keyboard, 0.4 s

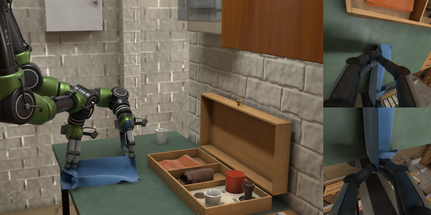R -316 521 1379, -8 90 -43, 41 -37 -83, 0, tips 0 -7 145, 12 3 146, -12 3 147. L -115 516 1466, 14 91 -38, 33 -41 -85, 0, tips 0 6 145, 12 -3 146, -12 -4 147. Base. Camera 586, 0 23 97, 100 0 0

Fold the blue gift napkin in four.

R> a8 f20 w22 k5 q1 l3 L> a9 f23 w23 k5 l2
